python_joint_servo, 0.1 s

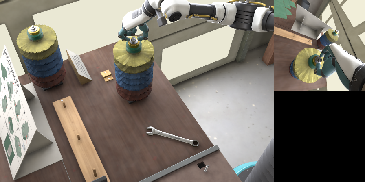R joints 26 63 86 50 -79 17, 477 -615 322, -1 -1 -100, 93 -38 -1, 13, tips 17 27 107, 17 67 108, 6 43 74, -10 40 65, -22 39 58. Torso joints 392. Base. Camera 865 201 1242, -26 -53 -81, -90 44 0
arm.servo_j([0.451, 1.108, 1.506, 0.873, -1.370, 0.295])
arm.gripper.move(0.013)
arm.move_thumb(0.017, 0.027, 0.107)
arm.move_index(0.017, 0.067, 0.108)
arm.move_middle(0.006, 0.043, 0.074)
arm.move_ring(-0.010, 0.040, 0.065)
arm.move_little(-0.022, 0.039, 0.058)
torso.move(0.392)
base.move(0.000, 0.000, 0.000)

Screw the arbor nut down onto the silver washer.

arm.servo_j([0.555, 1.117, 1.357, 1.134, -1.374, -0.192])
arm.gripper.move(0.012)
arm.move_thumb(0.017, 0.029, 0.107)
arm.move_index(0.018, 0.064, 0.108)
arm.move_middle(0.006, 0.044, 0.073)
arm.move_ring(-0.010, 0.040, 0.066)
arm.move_little(-0.022, 0.039, 0.059)
